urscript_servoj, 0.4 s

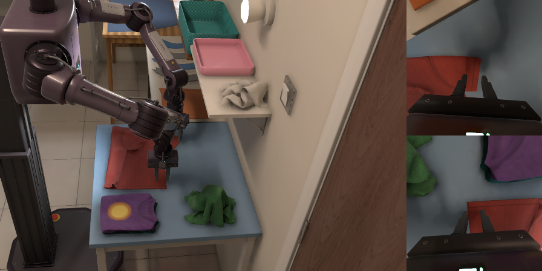R joints 76 22 -120 88 -54 -12 66, 414 -95 41, 0 0 -100, -100 0 0, 28. L joints 74 27 -116 79 -52 -11 22, 488 150 40, 7 0 -100, 86 -51 7, 33. Torso joints 831. Base. Camera 301 -1248 1203, 17 76 -63, 99 -14 9
servoj([1.3199, 0.3752, -2.0940, 1.5324, -0.9467, -0.2179, 1.1556]) # right
rq_move(190) # right
servoj([1.2977, 0.4705, -2.0236, 1.3701, -0.9094, -0.1898, 0.3761]) # left
rq_move(178) # left
set_torso([0.831])
set_base([0.000, 0.000, 0.0000])

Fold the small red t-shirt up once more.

servoj([1.2650, 0.3398, -2.1055, 1.4262, -0.9109, -0.1900, 1.1031]) # right
servoj([1.2433, 0.3610, -2.0346, 1.1581, -0.9525, -0.0652, 0.3094]) # left
set_base([0.000, 0.000, 0.0001])
